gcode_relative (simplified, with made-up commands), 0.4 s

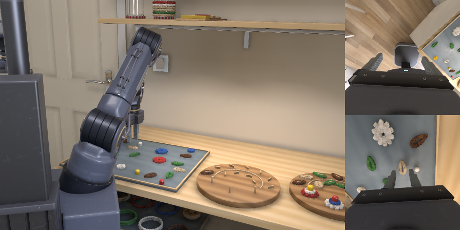R 473 -336 57, 0 0 -100, 71 -71 0, 36. L 431 112 291, 0 0 -100, 0 -100 0, 110. Base. Camera -940 -178 582, 93 -22 -28, -23 -97 2

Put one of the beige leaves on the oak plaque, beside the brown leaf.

T1 G91 G1 X-0.6 Y0.4 Z-25.4 A0.1 B0.1 C0.6 S36.1
